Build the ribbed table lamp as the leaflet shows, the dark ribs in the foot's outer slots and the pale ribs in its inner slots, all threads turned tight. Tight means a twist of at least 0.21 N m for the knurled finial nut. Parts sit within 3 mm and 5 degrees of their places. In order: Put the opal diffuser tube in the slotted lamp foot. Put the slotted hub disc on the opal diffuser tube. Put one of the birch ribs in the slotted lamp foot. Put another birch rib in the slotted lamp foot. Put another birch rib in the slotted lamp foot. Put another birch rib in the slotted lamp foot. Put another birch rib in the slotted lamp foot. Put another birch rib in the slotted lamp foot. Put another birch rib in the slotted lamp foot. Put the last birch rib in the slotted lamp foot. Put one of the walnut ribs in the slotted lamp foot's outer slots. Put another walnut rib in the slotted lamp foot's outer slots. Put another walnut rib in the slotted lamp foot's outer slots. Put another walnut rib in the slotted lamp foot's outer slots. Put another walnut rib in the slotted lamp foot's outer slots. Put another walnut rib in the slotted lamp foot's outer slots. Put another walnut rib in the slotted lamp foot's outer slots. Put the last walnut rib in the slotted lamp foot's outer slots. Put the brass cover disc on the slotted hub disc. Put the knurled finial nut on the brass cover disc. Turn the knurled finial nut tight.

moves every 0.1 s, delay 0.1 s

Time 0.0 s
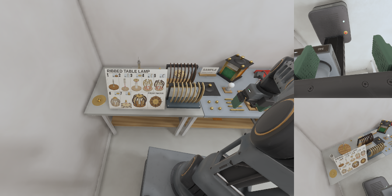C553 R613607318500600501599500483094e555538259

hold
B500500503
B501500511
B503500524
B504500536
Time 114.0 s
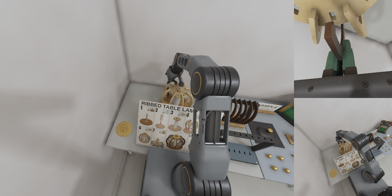C553 R542640396488596525411500455005e548559306

R500510500
R501509500
R500508500
R500506500
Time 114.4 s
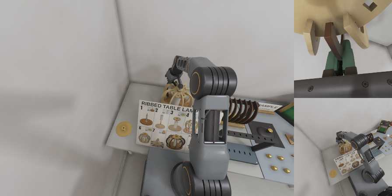C553 R542644396488596525411500455005e548560307

hold
hold
R500501500500500500510
hold
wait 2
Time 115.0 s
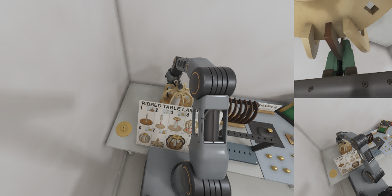C553 R542644396488596525411501455005e548560307

hold
hold
hold
hold
R500493500
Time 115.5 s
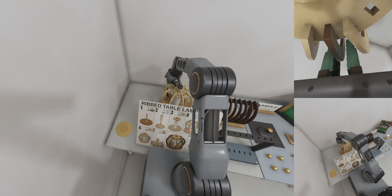C553 R542644396488596525411501455015e548560307

R500486500
R500477500
R501470500500499500500
R503465498500494500500
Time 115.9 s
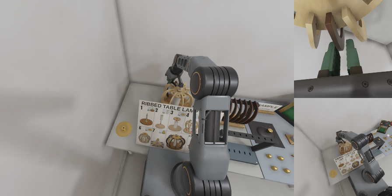C553 R542637396488596525411501454015e548558304

R507464494500486500500
R515465487500476500500
R525468480499468500500
R534475474499465500500
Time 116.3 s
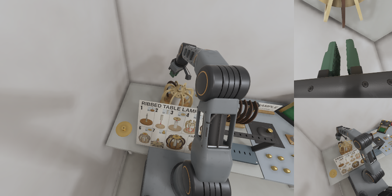C553 R547621392482596521427501432015e552553299

R539483470500464500500
R542488467500463500500
R545491465499462500500
R547495464499462500500
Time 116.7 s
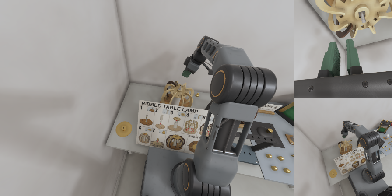C553 R562614380475596511466502406015e557550294

R548497464499463500500
R548500464499463500500
R548503464499462500500
R548506464499463499500
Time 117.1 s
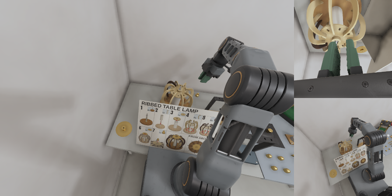C553 R585613363474596494530502405015e565549289

R548509465499463499500
R547512466500462499500
R545517467499463500500
R539524472499464499500
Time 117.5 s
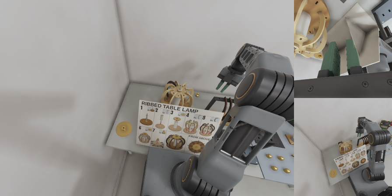C553 R606617348482597482576502435015e571550287

R533531477499465499500
R522535485500472499500
R512537492500481499500
R505536496499490499500
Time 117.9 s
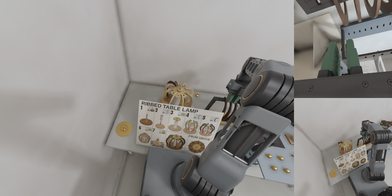C553 R618630339493597476597501476015e575552288

R502533499
R500526500
R499517500
R500508500
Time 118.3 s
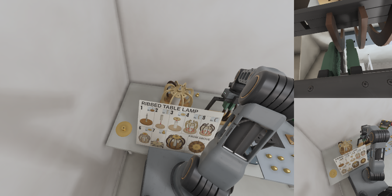C553 R619642339495597474598500481015e577555291

hold
hold
hold
R500500500501500500485
hold
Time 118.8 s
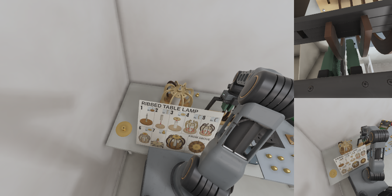C553 R619644339495597474598500481015e577555292

hold
hold
hold
hold
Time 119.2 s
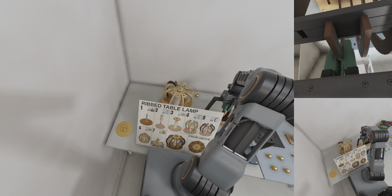C553 R619644339495597475598500481005e577555291

R500498500
R500490500
R499480501
R494470502500501500500
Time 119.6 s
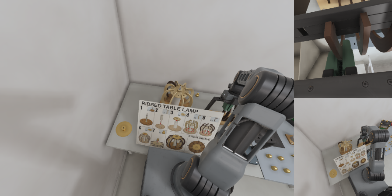C553 R619641339495597475598500481005e576554290

R486463503499503500500
R475459506499506500500
R464458508500509500500
R457460510500513501500
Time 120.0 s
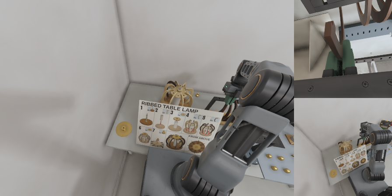C553 R610625341494597475597499475005e568548285

R454462511500518501500
R452465512500524501500
R449467513500528501500
R448469514500529501500
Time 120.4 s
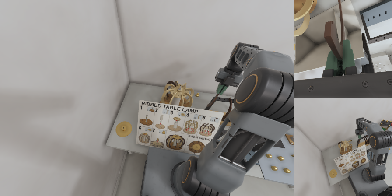C553 R593610345488597478587500451005e562545281

R448470515500528501500
R448473518500526501500
R448477523500524501500
R448484529500522501500
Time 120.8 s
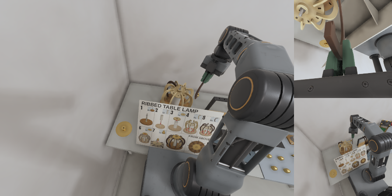C553 R567596353478597486557501418005e554542279

R448490533500522501500
R449497535500524500500
R451503536501525500500
R457514534501527501500
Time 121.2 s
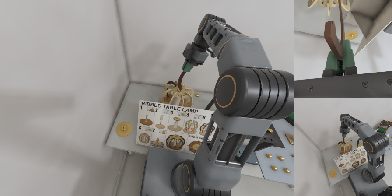C553 R544592367475597494525501403005e549545287

R464525530501529501500
R474539523501528501500
R483552516501526500500
R491559510500520500500
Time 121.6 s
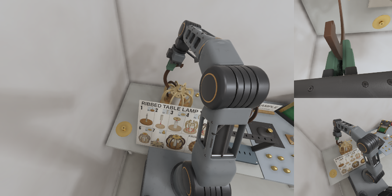C553 R530605378473596505485501401005e546548292

R497560506500512500500
R499555503501506500500
R500548501
R500536500
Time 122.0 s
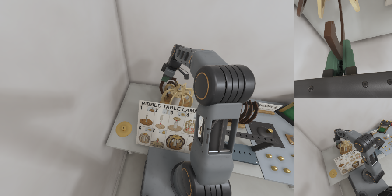C553 R529627381474596510469501405005e545551296

R501523500
R501511499
hold
R500500500
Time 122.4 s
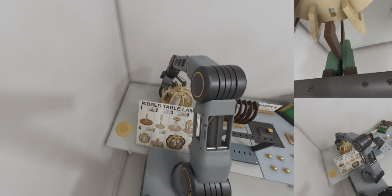C553 R529638381474596510469502405005e545553299

hold
hold
R500504500
R500508500
R500510500
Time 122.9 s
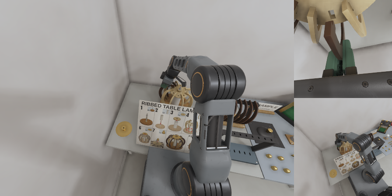C553 R529640381474596510469502405005e545554300

R500510500
R500509500
R500508500
R500506500
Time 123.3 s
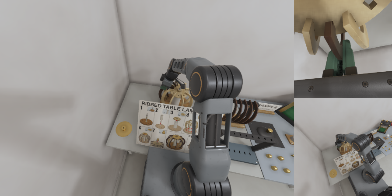C553 R529643381475596510469502405005e545555301

hold
hold
R500501500500500500510
hold
hold
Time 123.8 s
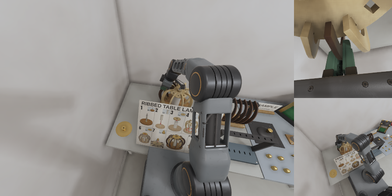C553 R529644381475596510469502405005e545555302

hold
hold
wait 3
R500493500
R500485500
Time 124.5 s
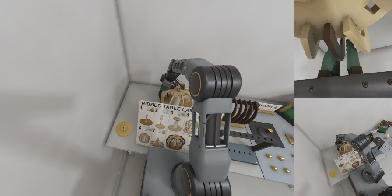C553 R529644381475596510469502405015e545555301

R500477499
R501471499
R507467497500497500500
R516466494500493500500
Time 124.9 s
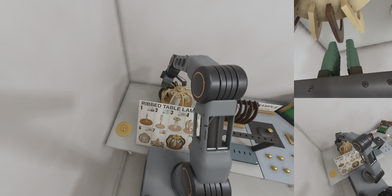C553 R529633380474596510469502405015e546552297

R531471487499486500500
R545479480499478500500
R555487475500471500500
R559492473500468500500
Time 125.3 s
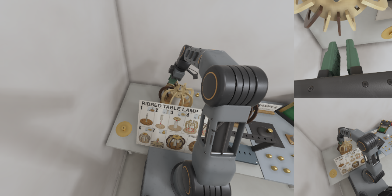C553 R545622373473596503495502400015e552548291

R560496473499467500500
R560499473499467500500
R561501473499467500500
R562501472500467499500
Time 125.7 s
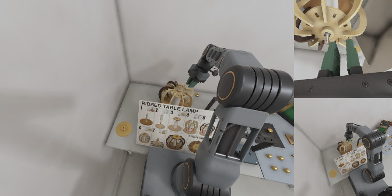C553 R571620361475596490543502410015e560548289

R562502473500467499500
R561503473499468499500
R561505473499469499500
R561507473500470499500
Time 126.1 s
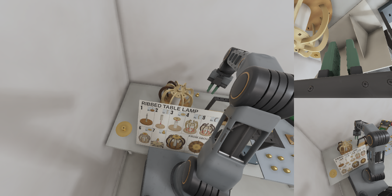C553 R598621349484597480580501440015e568549288

R558512475500472500500
R553518477499475500500
R539526484499483499500
R524533490500490499500
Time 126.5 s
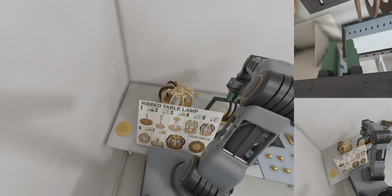C553 R619625340492597476596501472015e575552288

R511536496500495499500
R503533499
R500525500
R499517500
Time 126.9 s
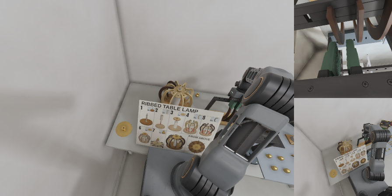C553 R626641337495597474598500481015e580557291

R499509500
hold
hold
hold
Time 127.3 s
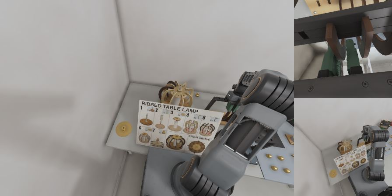C553 R625644337495597475598500481015e580557292

R500500500500500500485
hold
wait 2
R500500500
hold
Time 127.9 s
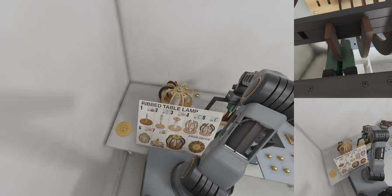C553 R625644337495597475598500481005e580557292

R500494500
R500485500
R496475500500501500500
R489468499500502500500
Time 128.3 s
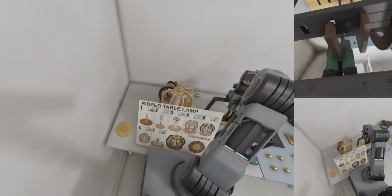C553 R625641337495597475598500481005e580556291

R475468498500505500500
R458473498500509500500
R446480497500512500500
R440486497500514501500
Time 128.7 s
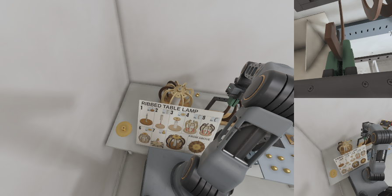C553 R614628337493597475596500473005e572549285

R437491497500516501500
R436493498500517501500
R436494499500517501500
R436496499500517501500
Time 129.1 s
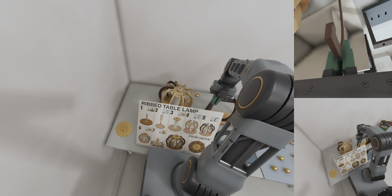C553 R584623336487597479586500450005e557541275

R436497500500515501500
R435496501500514501500
R436497504500513501500
R437498508500511501500
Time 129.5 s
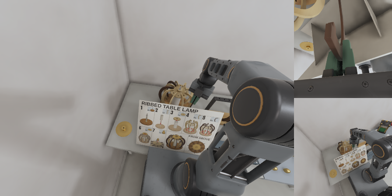C553 R556622336482597482573501432005e550539269

R440501514500511501500
R445504521500512501500
R458510528500512501500
R476517534500512501500
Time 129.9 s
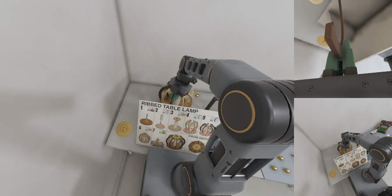C553 R531622343479597485561501420005e546541275

R494523536500512500500
R506528536501511500500
R510528528501508500500
R508525515
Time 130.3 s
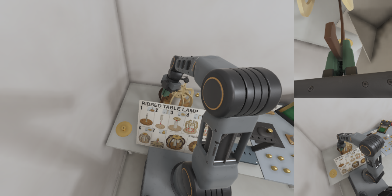C553 R529631356476596488548501412005e545545286

R503517506
hold
hold
hold
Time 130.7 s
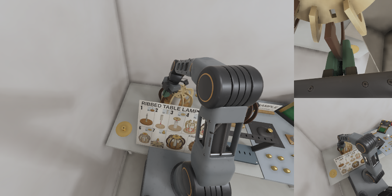C553 R530638360476596489545501411005e546548292

R500505500
R500509500
R500510500
R500509500
